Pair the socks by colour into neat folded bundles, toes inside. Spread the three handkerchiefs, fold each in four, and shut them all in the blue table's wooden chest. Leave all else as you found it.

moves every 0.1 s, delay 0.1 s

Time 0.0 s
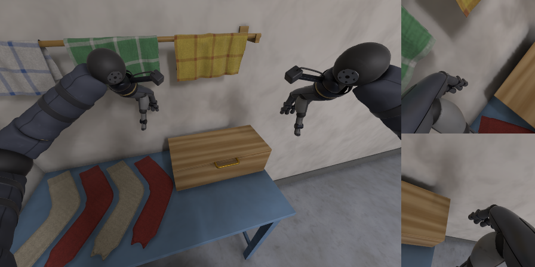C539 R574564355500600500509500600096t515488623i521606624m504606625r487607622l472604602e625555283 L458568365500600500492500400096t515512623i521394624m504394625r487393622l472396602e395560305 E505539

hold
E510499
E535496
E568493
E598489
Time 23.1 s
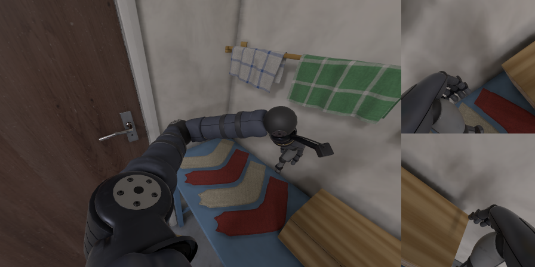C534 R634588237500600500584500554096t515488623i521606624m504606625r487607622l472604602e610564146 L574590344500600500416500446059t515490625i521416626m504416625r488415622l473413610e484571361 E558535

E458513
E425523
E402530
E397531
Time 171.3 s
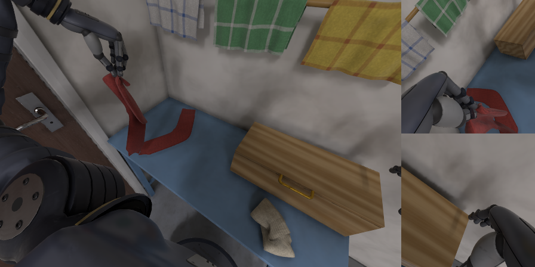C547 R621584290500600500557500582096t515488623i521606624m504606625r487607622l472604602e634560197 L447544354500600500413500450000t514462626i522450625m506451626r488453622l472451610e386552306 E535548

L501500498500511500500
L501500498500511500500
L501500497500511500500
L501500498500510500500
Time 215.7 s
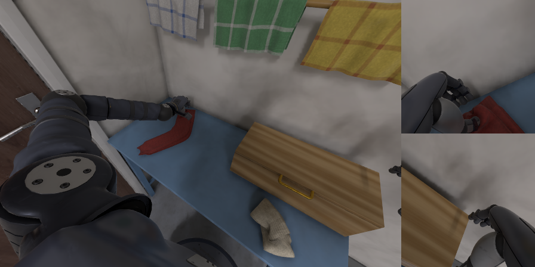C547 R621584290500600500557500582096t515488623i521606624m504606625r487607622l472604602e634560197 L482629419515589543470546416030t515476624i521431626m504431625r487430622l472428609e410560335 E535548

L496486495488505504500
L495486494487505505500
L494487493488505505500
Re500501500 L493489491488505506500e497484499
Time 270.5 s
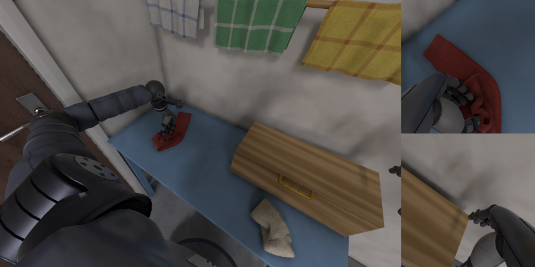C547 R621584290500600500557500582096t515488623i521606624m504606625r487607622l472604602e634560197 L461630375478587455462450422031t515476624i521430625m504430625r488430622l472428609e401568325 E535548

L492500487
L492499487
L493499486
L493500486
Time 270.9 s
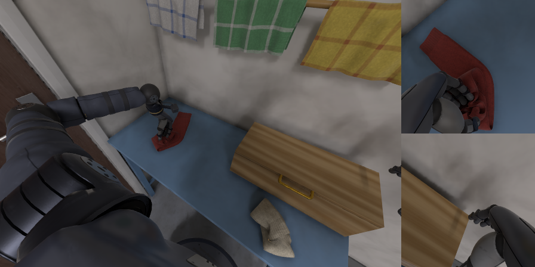C547 R621584290500600500557500582096t515488623i521606624m504606625r487607622l472604602e634560197 L458630369478587455462450422031t515476624i521430625m504430625r488430622l472428609e397559322 E535548

L493500486
L492500486
L492501486
L492502486
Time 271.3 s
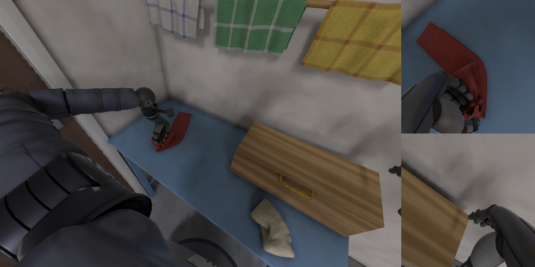C547 R621584290500600500557500582096t515488623i521606624m504606625r487607622l472604602e634560197 L455630362478587455462450422031t515476624i521430625m504430625r488430622l472428609e395546321 E535548

L492502486
L493502487
L494501488
L493499489
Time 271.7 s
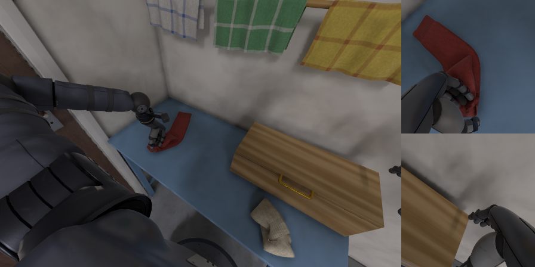C547 R621584290500600500557500582096t515488623i521606624m504606625r487607622l472604602e634560197 L452631356478587455462450422031t515476624i521430625m504430625r488430622l472428609e395536319 E535548

L494495489501500500500
L495490491502500499500
L496487494503500498500
L499487498503499498500
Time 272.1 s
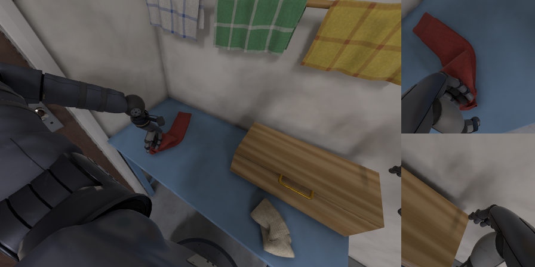C547 R621584290500600500557500582096t515488623i521606624m504606625r487607622l472604602e634560197 L449628352479588457461452421031t515476624i521430625m504430625r488430622l472428609e396525316 E535548

L502488503503499499500e502488496
L504489508503498499500e502492498
L506490511503498498500
L507490513504498498500
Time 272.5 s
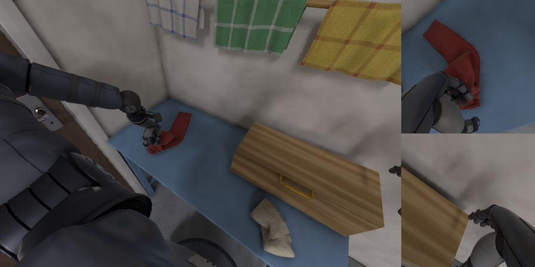C547 R621584290500600500557500582096t515488623i521606624m504606625r487607622l472604602e634560197 L451623354482590461462457418031t515476624i521430625m504430625r488430622l472428609e396521315 E535548

L508491514503497499500
L508494514502497499500
L507497514502498499500
L507498513502498499500
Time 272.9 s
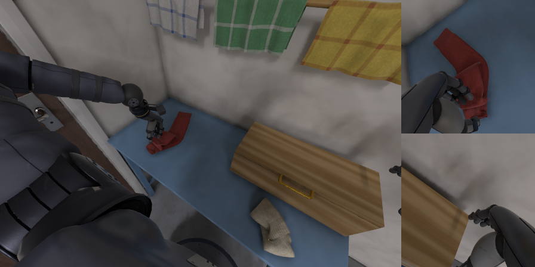C547 R621584290500600500557500582096t515488623i521606624m504606625r487607622l472604602e634560197 L454619360485592465464462415031t515476624i521430625m504430625r488430622l472428609e396525317 E535548

L507499512501497499500
L507500512500497500500
L506500513500498500500
L506500513501498500500
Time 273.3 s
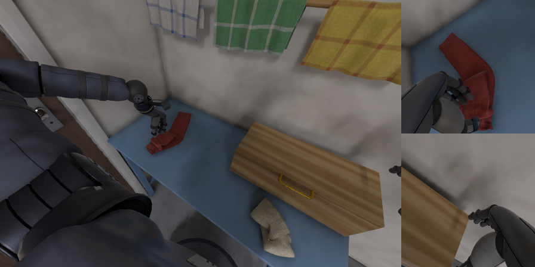C547 R621584290500600500557500582096t515488623i521606624m504606625r487607622l472604602e634560197 L457619366487593465468463413031t515476624i521430625m504430625r488430622l472428609e395533319 E535548

L507501513501497500500
L508501513500497500500
L507501513500497500500
L506501513500497500500
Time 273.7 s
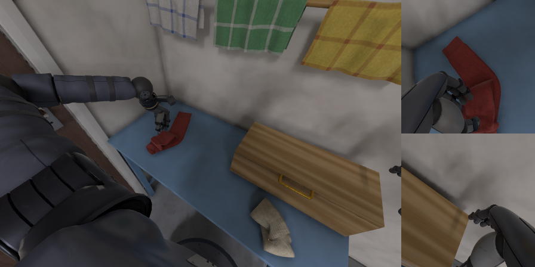C547 R621584290500600500557500582096t515488623i521606624m504606625r487607622l472604602e634560197 L460619372489593465471463412031t515476624i521430625m504430625r488430622l472428609e395549321 E535548

L507501514500497500500
L507501514500497500500
L507502513500497501500
L506502511500498501500
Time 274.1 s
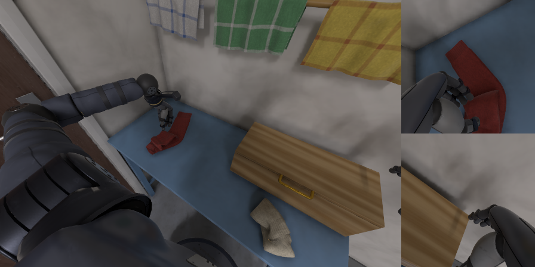C547 R621584290500600500557500582096t515488623i521606624m504606625r487607622l472604602e634560197 L463620378491593464476463410031t515476624i521430625m504430625r488430622l472428609e400567323 E535548

L505501507500499500500
L502500503
hold
hold
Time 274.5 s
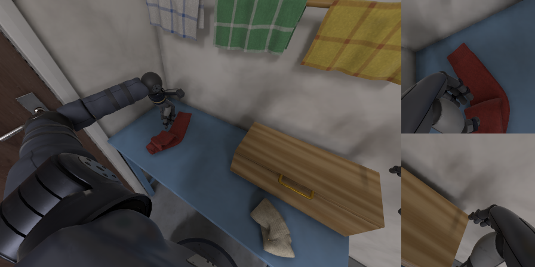C547 R621584290500600500557500582096t515488623i521606624m504606625r487607622l472604602e634560197 L465620381491593464477463410031t515476624i521430625m504430625r488430622l472428609e402570325 E535548

hold
L496500495501503500500t500499500i500501500r500503500l500503500
L491499490503506499500t500494499i500502500m500501500
L487499487505507498500t500497500i500503500m500503500
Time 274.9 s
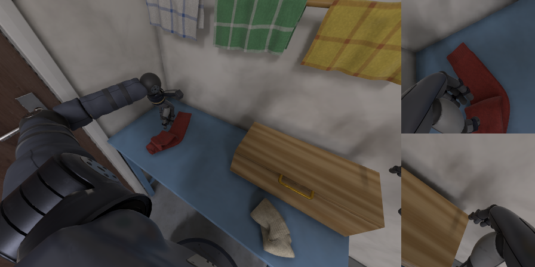C547 R621584290500600500557500582096t515488623i521606624m504606625r487607622l472604602e634560197 L463620379490594466473465410029t515475624i521431625m504431625r488432622l472430609e398564322 E535548

L489500485505509498500t500495499m500502500e489413495
L491500484505510498500t501489497i500506498m500503499e504405498
L487500482506510497500t500498500i500501500m500501500e509422492
L484501480507510496500t500494499i500504500m500502500
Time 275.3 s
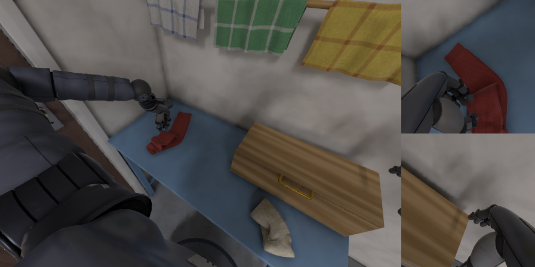C547 R621585290500600500557500582096t515488623i521606624m504606625r487607622l472604602e634560197 L457621372488596476459473413016t516466622i521436624m504434625r488433622l472431609e397528320 E535548

L483501480507510495500t500503501i500498501m500500501
L483502480508511495500t500506501
L485503481509511494500
L486505481509511493500
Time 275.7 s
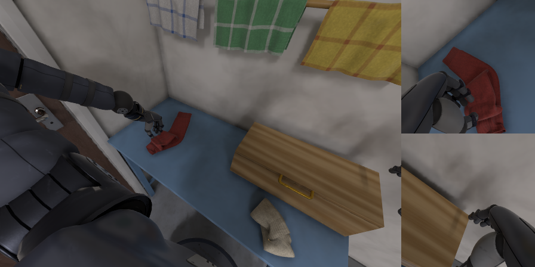C547 R621584290500600500557500582096t515488623i521606624m504606625r487607622l472604602e634560197 L451622364493599491443488418022t515471624i521434625m504434626r488433622l472431609e396516311 E535548

L485508480509511492500
L486512481509510492500
L491517486506507494500
L495520492503504497500
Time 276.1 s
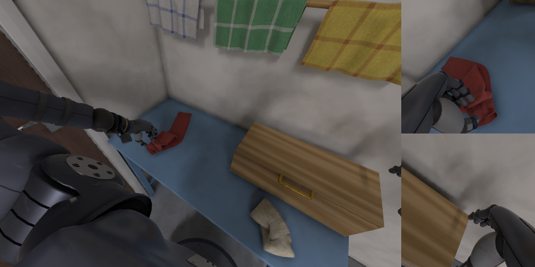C547 R621584290500600500557500582096t515488623i521606624m504606625r487607622l472604602e634560198 L446627357504600504432506427024t515473624i521434625m504434626r488433622l472431609e388523300 E535548

L498520496501502499500
L500517499
L500510499
hold
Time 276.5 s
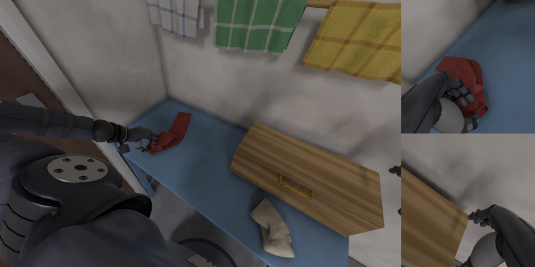C547 R621584290500600500557500582096t515488623i521606624m504606625r487607622l472604602e634560197 L445634356505600505430507429024t515473624i521434625m504434626r488433622l472431609e385531299 E535548

hold
hold
L500503500
L500506500
L500507500
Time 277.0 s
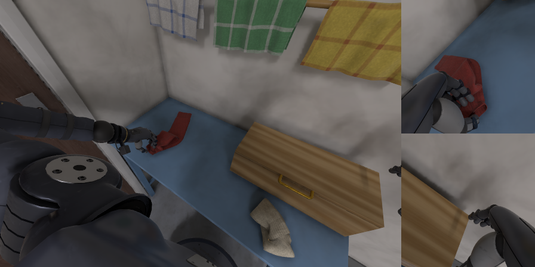C547 R621584290500600500557500582096t515488623i521606624m504606625r487607622l472604602e634560197 L445635356505600505430507428024t515473624i521434625m504434626r488433622l472431609e384532299 E535548

L500507500
L500504500
hold
L500500500
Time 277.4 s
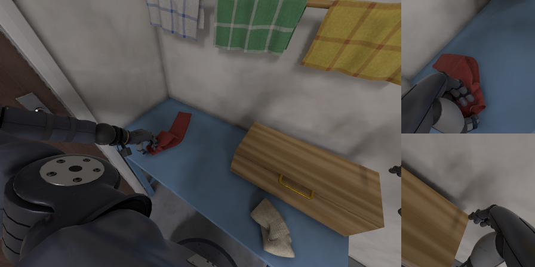C547 R621584290500600500557500582096t515488623i521606624m504606625r487607622l472604602e634560197 L445637356505600505431507428024t515473624i521434625m504434626r488433622l472431609e384534299 E535548

hold
hold
L500501500
L500502500
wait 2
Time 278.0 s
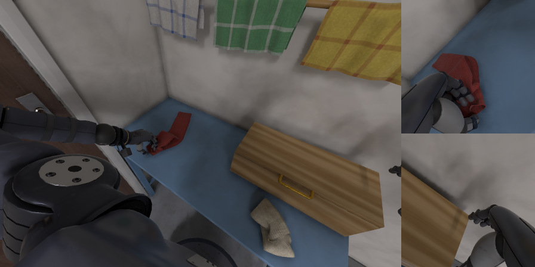C547 R621584290500600500557500582096t515488623i521606624m504606625r487607622l472604602e634560197 L445637356505600505431507428024t515473624i521434625m504434626r488433622l472431609e384535299 E535548

L500501500
hold
L500501500
hold
Li500499500
hold
Lt500497500i500503500m500505499r500505500l500505500
Lt500496500i500504500r500506500
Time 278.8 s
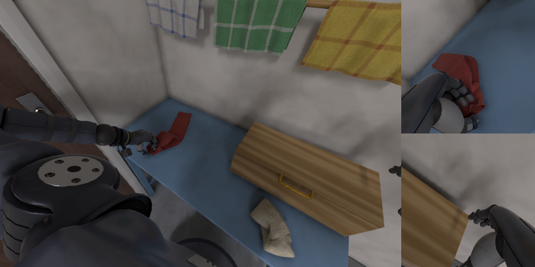C547 R621584290500600500557500582096t515488623i521606624m504606625r487607622l472604602e634560197 L445638356505600505431507428024t515473624i521434625m504434626r488433622l472431609e384535299 E535548

Li500504500m500505500r500506499l500506500
Lt500497500i500504500m500504500r500506499l501506500
Lt500497500i500504500m500504500r500506500l501506500
Lt500497500i500504500m500505500l500506500
